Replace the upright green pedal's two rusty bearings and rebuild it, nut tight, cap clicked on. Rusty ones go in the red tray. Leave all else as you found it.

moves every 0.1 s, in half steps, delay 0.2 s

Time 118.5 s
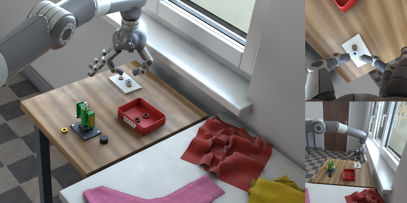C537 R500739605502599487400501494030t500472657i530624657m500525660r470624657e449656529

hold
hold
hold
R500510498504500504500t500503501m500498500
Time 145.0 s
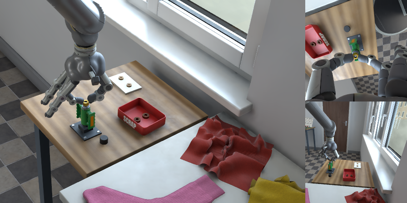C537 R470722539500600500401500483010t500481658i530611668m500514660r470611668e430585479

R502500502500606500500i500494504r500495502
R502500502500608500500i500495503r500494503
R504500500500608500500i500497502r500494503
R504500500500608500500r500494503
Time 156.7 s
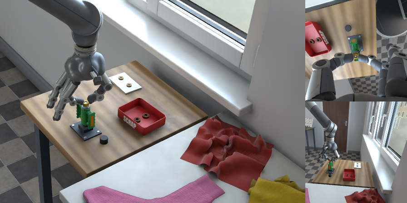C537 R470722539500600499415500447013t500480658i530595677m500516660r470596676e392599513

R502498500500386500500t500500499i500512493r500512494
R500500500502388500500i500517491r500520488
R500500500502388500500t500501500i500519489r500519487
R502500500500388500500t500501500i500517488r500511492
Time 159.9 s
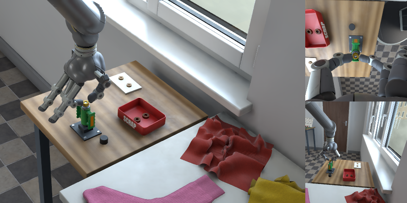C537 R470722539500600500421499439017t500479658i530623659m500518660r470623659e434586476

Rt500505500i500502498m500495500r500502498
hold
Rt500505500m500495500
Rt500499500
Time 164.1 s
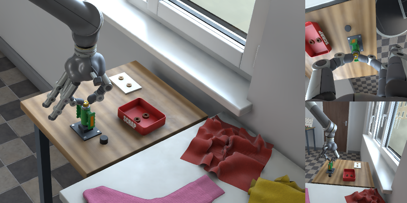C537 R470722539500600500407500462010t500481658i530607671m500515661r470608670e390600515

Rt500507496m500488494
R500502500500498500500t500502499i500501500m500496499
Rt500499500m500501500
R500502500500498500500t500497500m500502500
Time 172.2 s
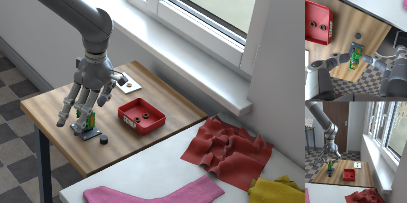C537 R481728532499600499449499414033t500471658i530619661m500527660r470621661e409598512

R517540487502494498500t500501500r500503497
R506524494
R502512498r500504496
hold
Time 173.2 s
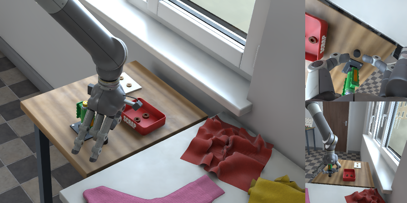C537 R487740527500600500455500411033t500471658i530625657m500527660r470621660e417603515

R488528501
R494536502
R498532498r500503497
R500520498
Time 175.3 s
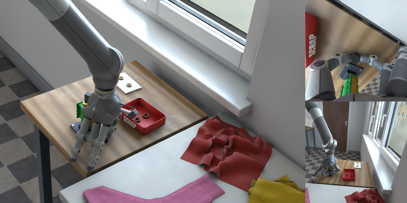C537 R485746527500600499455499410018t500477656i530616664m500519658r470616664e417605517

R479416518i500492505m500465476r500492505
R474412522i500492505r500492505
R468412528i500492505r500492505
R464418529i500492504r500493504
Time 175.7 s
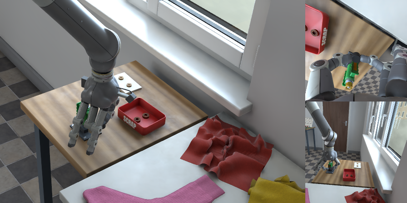C537 R481730530500600500455500411018t500478656i530607670m500519659r470607670e407596510

R464434529
R468456530
R474492524i500496501
R481520517
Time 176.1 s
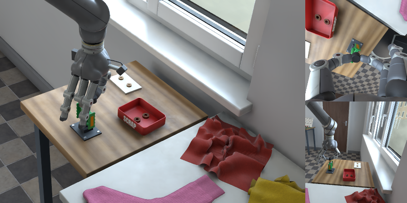C537 R473714536500600500455500411018t500478657i530598675m500519659r470599675e398590502

R491528507
R498520502
R500510500
hold
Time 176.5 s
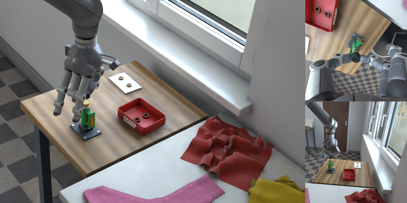C537 R470717539500600499455499411018t500478657i530594676m500519659r470599675e397592505

hold
R500508500
R500516500
R502520502502500500500
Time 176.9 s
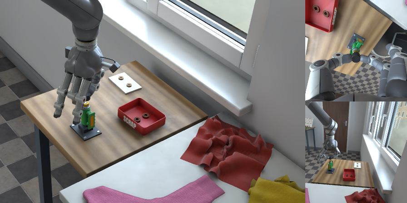C537 R470718539500600499455499411018t500478657i530594676m500519659r470599675e397592506

R502520500
R500524498
R498528500
R500532500
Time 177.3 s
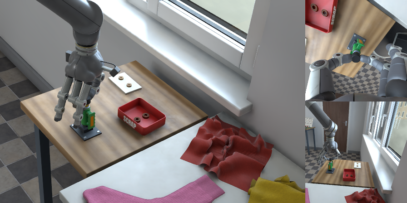C537 R470722539500600500455500411018t500478656i530594676m500519659r470599675e399594508

R502522500
R502522500
hold
hold
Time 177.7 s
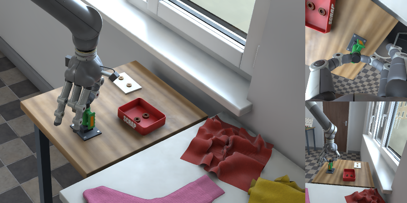C537 R470725539500600501455500411019t500478656i530594676m500520658r470599675e399595509

R500508498
R502498498
R502494500
R502492500
hold
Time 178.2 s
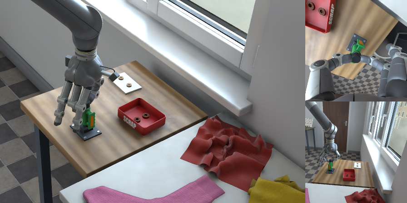C537 R470725539500600500455500410018t500478656i530594676m500520659r470599675e399595509

hold
R500500500500500500500
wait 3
R500496500500498500500t500518489m500468479r500499500
R502494500t500508496m500485493
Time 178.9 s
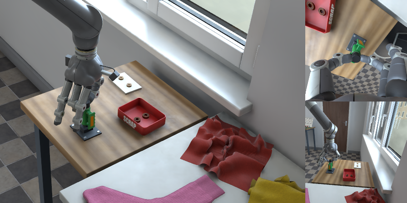C537 R470725539500600500455500410018t500478657i530594676m500520659r470599675e399595509

R502494500502498500500t500499500m500499500r500501500
Rt500498500m500501500r500501500
R502498498t500497499m500502500
R502496500t500497499m500503499
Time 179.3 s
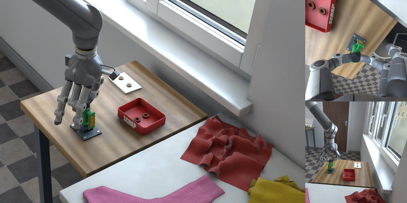C537 R470724539500600500457500410021t500477658i530594676m500521660r470599675e399594508

R500484500500502500500t500490500i500512494m500510499r500510494
R500468500t500485505i500517491m500518504r500518489
R500446500t500487505i500521488m500514504r500519487
R500430500t500492504i500515490m500507504r500513491
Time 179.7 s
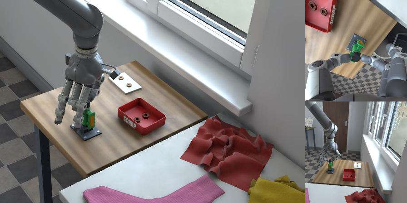C537 R470722539500600500456500410033t500471657i530600673m500527660r470603673e398593506

R500422500i500512492m500501501r500510492
R500424500i500509493r500507494
R500442500i500506495
R500462500
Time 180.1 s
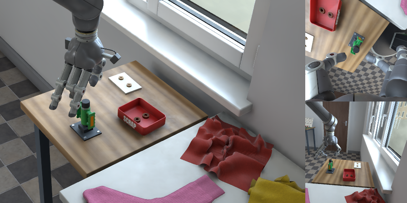C537 R470706539500600501456501410054t500461662i530620661m500537664r470622660e395587497

R500482500i500505496r500503497
Ri500505496
hold
hold
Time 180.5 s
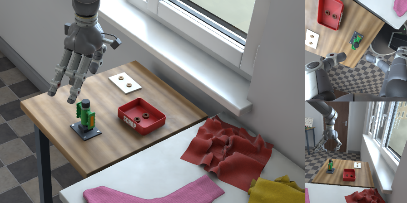C537 R470699539500600500456500410054t500461662i530621660m500537664r470622659e394585494

hold
hold
hold
hold
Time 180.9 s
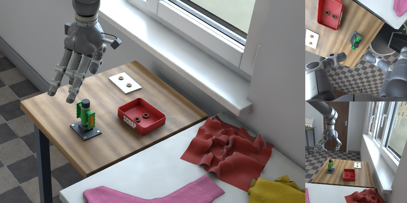C537 R470699539500600500456500410054t500461662i530625657m500537664r470622659e394585495

hold
hold
hold
hold
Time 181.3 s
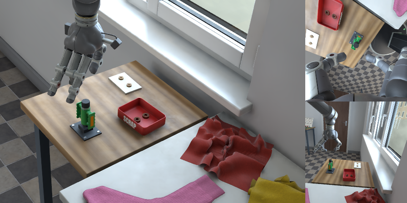C537 R470699539500600500456500410054t500461662i530625657m500537664r470622659e394585495

hold
hold
hold
hold
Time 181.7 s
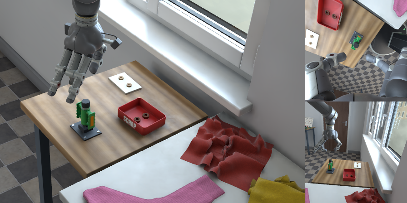C537 R470699539500600500456500410054t500461662i530625657m500537664r470622659e394585495

done
